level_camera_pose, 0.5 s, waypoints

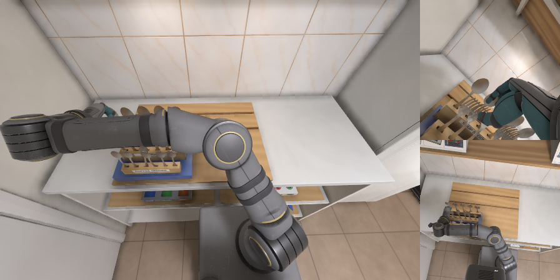R -288 357 322, 1 95 31, 3 -31 95, 12, tips 13 22 104, 13 56 105, 6 37 62. Base. Head -2 53. Camera 595, 0 80 60, 100 0 0
R428589331501595531503469595012t500500500i500500500m500500500 B500500500 E500500

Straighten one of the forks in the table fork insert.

R428592331501595530503470595012t500501500i500499500
